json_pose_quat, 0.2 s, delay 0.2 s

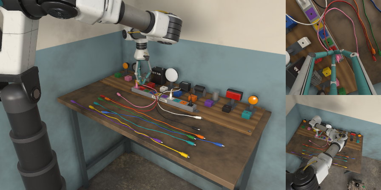R 586 -337 83, 0 0 -100, 0 100 0, 0, tips 0 -4 201, 5 4 201, -6 4 201. Base. Camera -589 -516 608, 88 13 -46, 14 -99 -1
{"arm": {"position": [0.586, -0.337, 0.083], "rotation": [0.000, 0.002, -1.000, -0.001], "gripper": 0.000, "thumb": [0.000, -0.004, 0.201], "index": [0.005, 0.004, 0.201], "middle": [-0.006, 0.004, 0.201]}, "base": [0.000, 0.000, 0.000]}

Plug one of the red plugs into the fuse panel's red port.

{"arm": {"position": [0.588, -0.338, 0.081], "gripper": 0.008, "thumb": [0.000, 0.009, 0.196], "index": [-0.010, -0.006, 0.194], "middle": [0.009, -0.005, 0.194]}}
